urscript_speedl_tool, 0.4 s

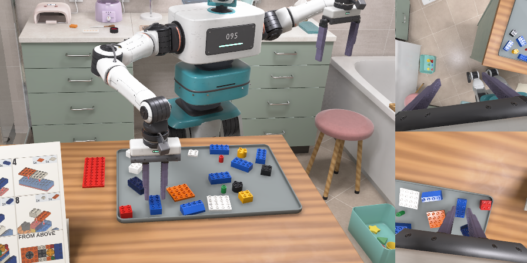R -80 786 1079, 0 100 0, -99 0 -17, 33. L 501 541 1601, 0 100 0, -87 0 -49, 128. Base. Camera 838, 2 48 88, 100 -5 0

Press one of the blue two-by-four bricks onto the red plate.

speedl(in_tool([-0.002, -0.001, 0.013, 0.00, 0.00, 0.00]), a=5) # right
rq_move(190) # right
speedl(in_tool([0.000, 0.000, 0.000, 0.00, 0.00, 0.00]), a=5) # left
rq_move(0) # left
set_base([0.000, 0.000, 0.000])
